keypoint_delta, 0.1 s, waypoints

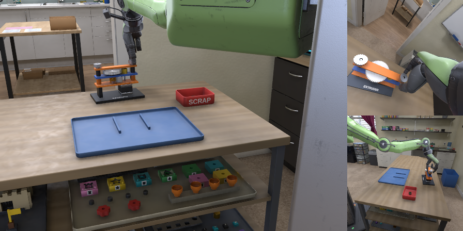R -142 257 1218, 11 99 -9, -21 12 97, 19, tips 14 23 124, 15 71 125, 6 44 67, -10 42 59. Base. Camera 1245, 0 36 93, 100 1 0

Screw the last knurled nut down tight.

R485503488541496519520496522t499501500i500499500m500501503r500499503 B500500500
